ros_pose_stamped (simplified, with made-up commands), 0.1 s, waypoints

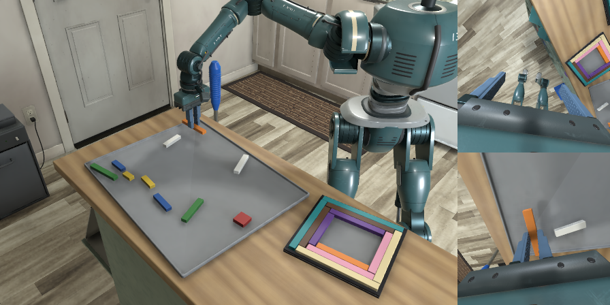R 87 -673 912, 0 0 -100, 73 -69 0, 16. L 496 79 1182, 0 0 -100, 0 -100 0, 110. Base. Camera 1192 -529 1602, -81 -2 -59, -3 100 0
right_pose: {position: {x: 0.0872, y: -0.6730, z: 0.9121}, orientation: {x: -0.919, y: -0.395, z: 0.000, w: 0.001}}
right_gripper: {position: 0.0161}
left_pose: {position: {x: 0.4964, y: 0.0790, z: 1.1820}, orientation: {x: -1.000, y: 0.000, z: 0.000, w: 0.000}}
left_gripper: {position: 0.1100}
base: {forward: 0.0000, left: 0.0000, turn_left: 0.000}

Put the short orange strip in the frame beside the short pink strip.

right_pose: {position: {x: 0.1391, y: -0.6218, z: 0.9236}, orientation: {x: -0.945, y: -0.326, z: -0.008, w: 0.010}}
right_gripper: {position: 0.0101}
left_pose: {position: {x: 0.4966, y: 0.0791, z: 1.1819}, orientation: {x: -1.000, y: 0.000, z: 0.000, w: 0.000}}
base: {forward: -0.0002, left: 0.0007, turn_left: -0.001}
